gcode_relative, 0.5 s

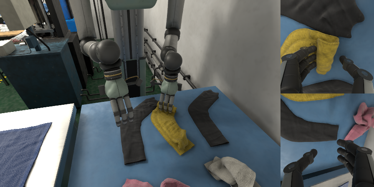R 525 -127 981, 37 6 -93, 92 14 37, 50, tips 0 -35 145, 23 32 146, 0 33 147, -23 33 146. L 395 111 870, 11 -4 -99, -82 57 -11, 57, tips 0 40 146, 23 -34 146, 0 -34 146, -23 -34 147. Base. Camera 898 -130 1378, -77 15 -62, 21 98 -2

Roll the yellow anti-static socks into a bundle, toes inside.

T1 G91 G1 X0.0 Y0.4 Z0.1 A0.0 B0.0 C0.0 S50.0
T2 G91 G1 X-7.9 Y4.3 Z19.6 A-2.2 B-5.3 C0.1 S52.3
T2 M100 (thumb) 0.0 -4.6 -1.4
